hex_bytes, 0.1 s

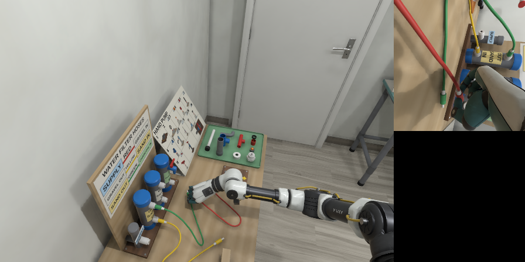R -29 953 635, -55 64 54, -70 1 -72, 3, tips 18 34 106, 19 59 108, 7 45 63, -10 43 56, -22 42 51. Base. Camera 1001, 0 67 74, 100 1 0

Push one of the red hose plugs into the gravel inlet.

7B18BB7C670F80473EFFF8028117F38037F07F4800800800800800800800800800800800800
